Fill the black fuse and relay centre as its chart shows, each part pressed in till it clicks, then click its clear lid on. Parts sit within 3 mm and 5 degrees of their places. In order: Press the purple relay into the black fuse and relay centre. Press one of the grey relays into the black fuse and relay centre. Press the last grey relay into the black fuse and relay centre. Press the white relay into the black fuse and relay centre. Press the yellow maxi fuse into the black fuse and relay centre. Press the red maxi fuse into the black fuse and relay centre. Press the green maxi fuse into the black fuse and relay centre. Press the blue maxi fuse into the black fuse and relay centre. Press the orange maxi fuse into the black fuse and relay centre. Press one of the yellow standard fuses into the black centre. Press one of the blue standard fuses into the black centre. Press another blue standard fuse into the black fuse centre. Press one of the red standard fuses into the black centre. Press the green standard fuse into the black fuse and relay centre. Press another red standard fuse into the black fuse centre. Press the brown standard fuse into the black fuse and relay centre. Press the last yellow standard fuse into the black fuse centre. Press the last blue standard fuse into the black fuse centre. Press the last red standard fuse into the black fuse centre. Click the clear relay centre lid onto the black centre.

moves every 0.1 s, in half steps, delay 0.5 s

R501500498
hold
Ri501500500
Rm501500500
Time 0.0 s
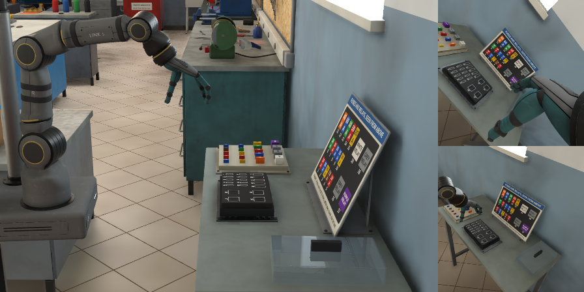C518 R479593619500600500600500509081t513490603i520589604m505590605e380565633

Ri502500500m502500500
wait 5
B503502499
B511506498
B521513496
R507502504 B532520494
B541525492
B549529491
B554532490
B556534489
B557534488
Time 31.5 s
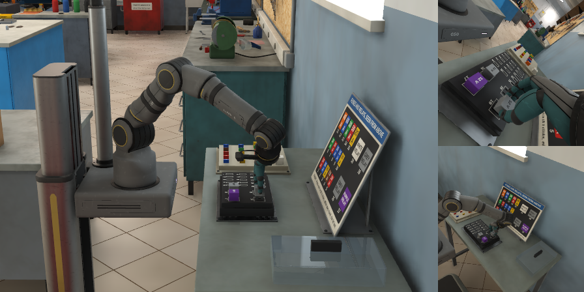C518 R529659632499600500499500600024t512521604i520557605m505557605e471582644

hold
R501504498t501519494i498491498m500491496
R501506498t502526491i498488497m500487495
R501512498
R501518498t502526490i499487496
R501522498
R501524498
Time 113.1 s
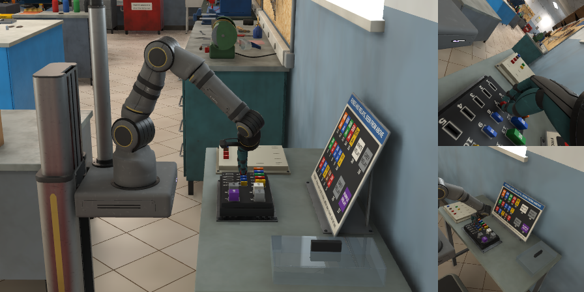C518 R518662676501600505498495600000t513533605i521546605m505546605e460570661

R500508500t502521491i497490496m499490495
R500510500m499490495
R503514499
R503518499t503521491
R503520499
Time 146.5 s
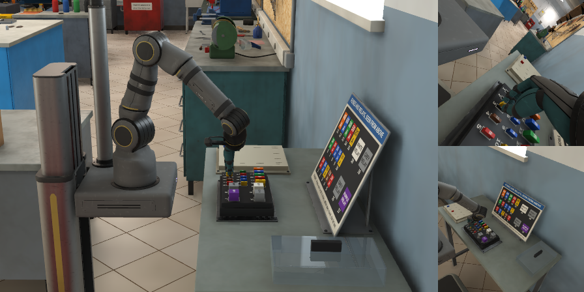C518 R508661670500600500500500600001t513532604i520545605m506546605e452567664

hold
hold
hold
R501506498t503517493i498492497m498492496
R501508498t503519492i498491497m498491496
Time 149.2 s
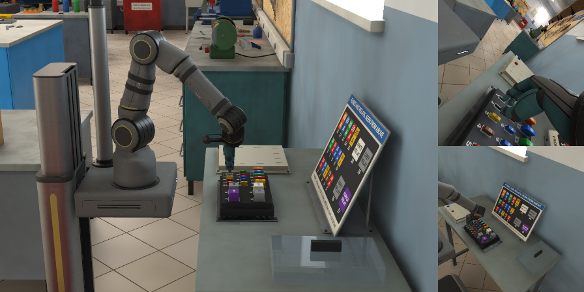C518 R508659677501600505506495600011t512527604i521551606m506551605e450566665

R495500636500498500500
R495498636500498500500
R497498637500498500500
R497498637500498500500
R497500637500498500500
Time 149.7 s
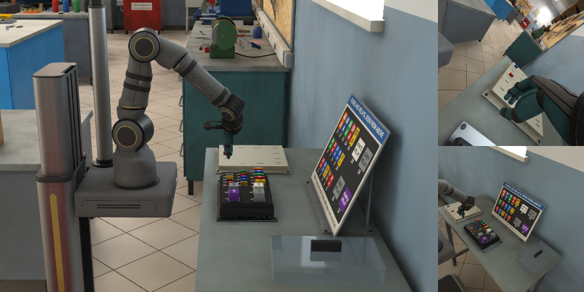C518 R507658706500600503504497600016t512526604i520553605m506554605e447566671

R495502636
R497508632501498498500
R497524614499498497500
R499542591
R500552554500498500500
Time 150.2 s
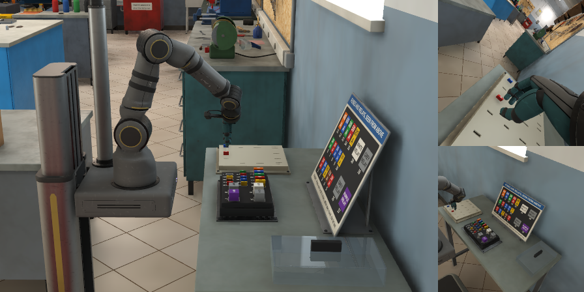C518 R506658736499600501502499600016t512526604i520554605m505554605e453567675

R501548525500498500500
R503532504
hold
R501504498
hold
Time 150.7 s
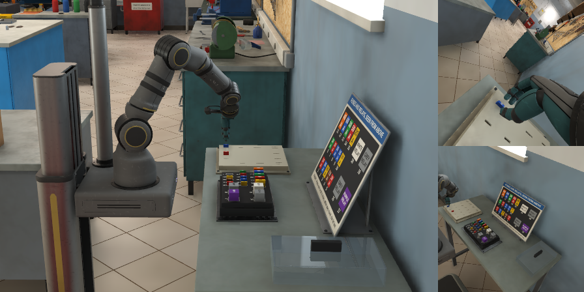C518 R505663762500600500501500600016t512526604i520554605m505554605e465573684

R501500498
Rt500502500i500497500m500498500
R501500498t500504500i500495500m500496500
R501502498i500495500
Rt500503501i500494500m500496501
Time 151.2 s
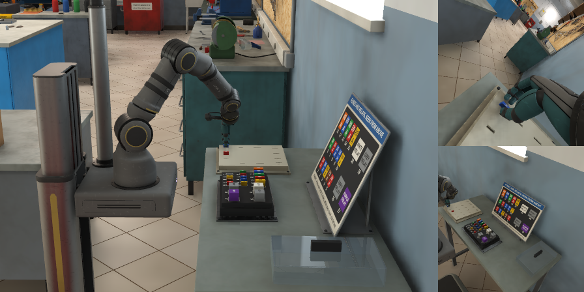C518 R505668763500600500500500600016t512526604i520554605m505554605e470576686

Rt500503501i500494500m500496501
R501500498t500504500i500494500m500495500
R501496498t500506500i500495500m500494500
R501482498t500502499i500498499m500498499
R501464494t501507498i499496498m500498498
R501444476t501512495i498494497m500496497
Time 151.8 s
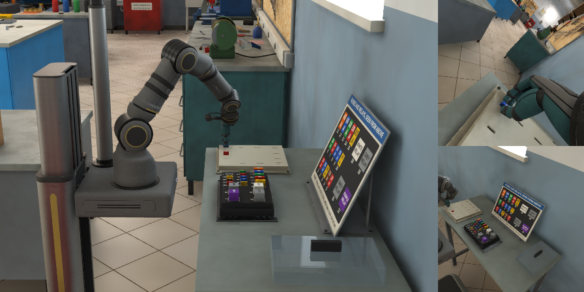C518 R505669764500600500500500600008t513529604i520549606m505550605e470576686

R503432450t502515494i498494497m500495497
R503442414t502513495
R505462386i498493497m499494497
R506482371
R507492365
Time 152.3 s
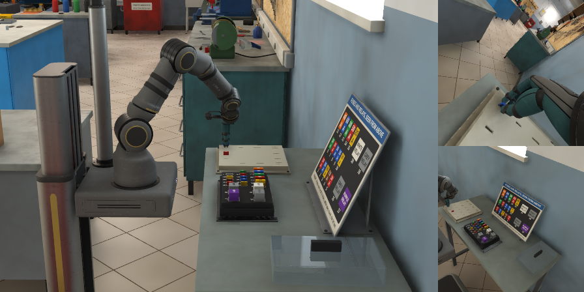C518 R505667763500600500500500600002t512530605i520544606m505546606e469576686

R505498364
R506500362
R506500362
R506500362
R506502362
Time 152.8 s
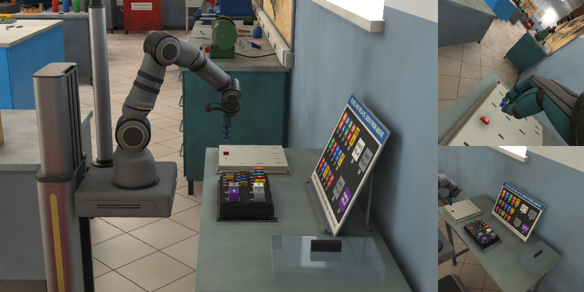C518 R506656745501600500500500600001t512532604i520545605m505546605e457568677

R506502362
R505502364
R504502366
R504508375
R504516388
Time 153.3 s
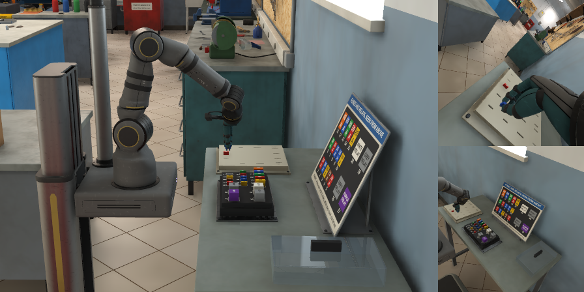C518 R507656716500600501500499600001t512532604i520545605m505546605e447566672

R503526421
R504532453
R502524479
hold
hold
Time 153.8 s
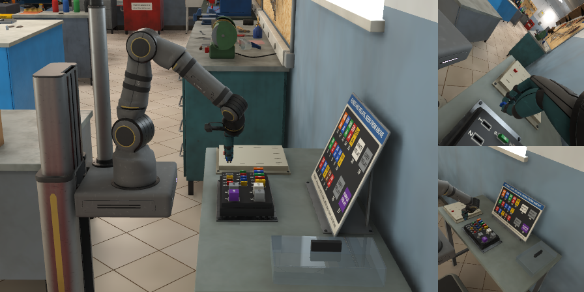C518 R508656687500600501500499600001t512532604i520545605m505546605e447566669

hold
R502502496506506501500
R503504495513512502500
R503508495513512502500
R501510498
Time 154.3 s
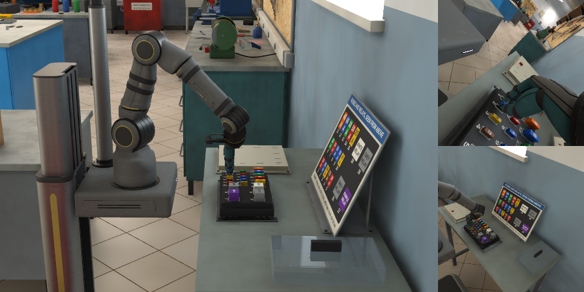C518 R508661676500600500500500600001t512532604i520545605m505546605e451567665

R500510500
R500508500
hold
R501504498
hold
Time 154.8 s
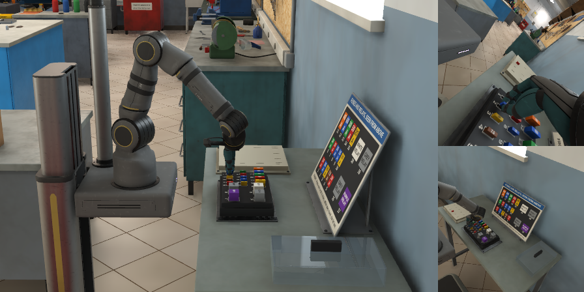C518 R508662676499600506505494600001t512532604i520545605m505546605e452567664

hold
R501504498t502517493i498490496m500492497
R501508498t502519492i498489496m500491496
R501510498t502520492
R500514500
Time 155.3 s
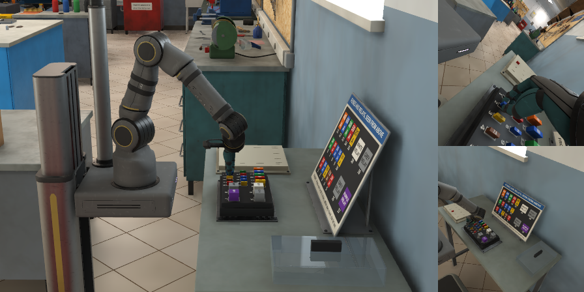C518 R508663676499600506506494600000t512532604i520545605m505546605e453567664

R500518500i496489495
R501520498
R501518498500500500500
hold
hold
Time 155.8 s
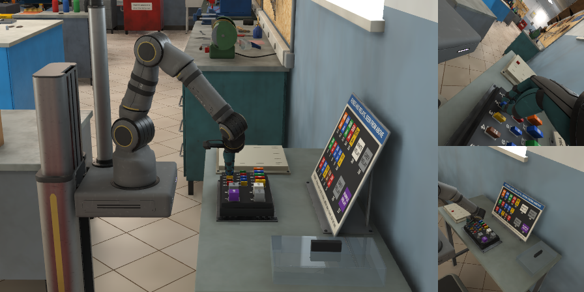C518 R508663676500600506506494600000t512533604i521544606m506546605e453567664

hold
R503508499t501510497i499494498m499495498
R503504499t500499500i500499500m500499500
R503502499i500501500m500501500
R501500498t500498500i500502500m500502500
R501494498t500498500m500502500
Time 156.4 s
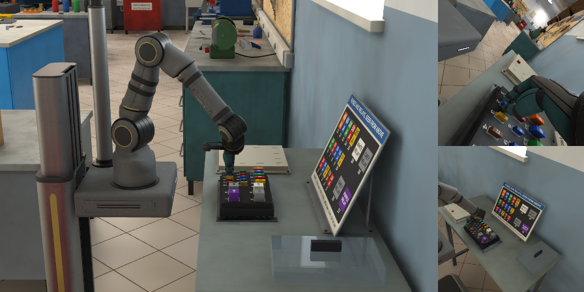C518 R508665676500600507506493600000t512533604i519544605m506546605e454568663

R500486500t500497500i500503500m500503500
R501472512t500496500i499504500m500504500
R500464527498498499500t500498500m500503500
R498468562i500503500
R496480594497498501500t501499500i501503500m500501500
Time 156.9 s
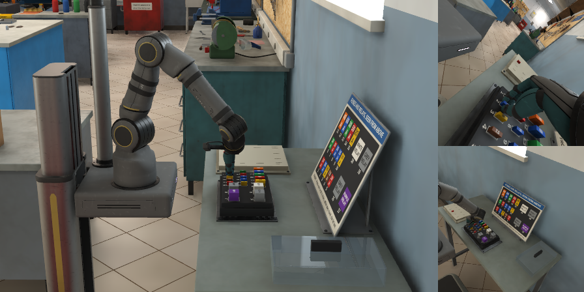C518 R508665676500600506506494600004t512531604i520547606m505548605e454568663

R495492618497498501500t501498500m500502500
R495498627
R493500631498496499500t500498500
R494500633
R494498633498498499500
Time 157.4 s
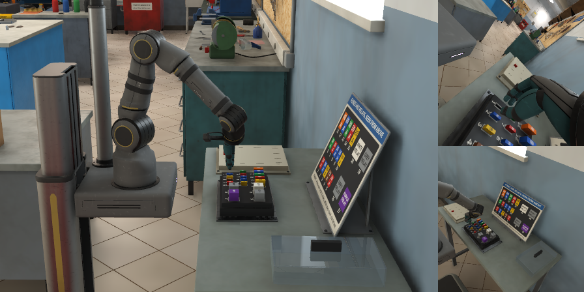C518 R508659682500600506505494600011t512528604i519551606m505551605e450566666

R495500631498498499500
R495502631
R496508630500496500500
R496526612
R497544586498498499500
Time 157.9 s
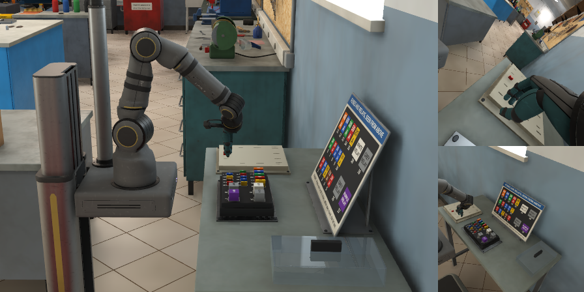C518 R507658711500600503503497600015t513525604i520553606m505553605e447566671

R499552551498498499500
R500546522
R502530505
R501514498
hold
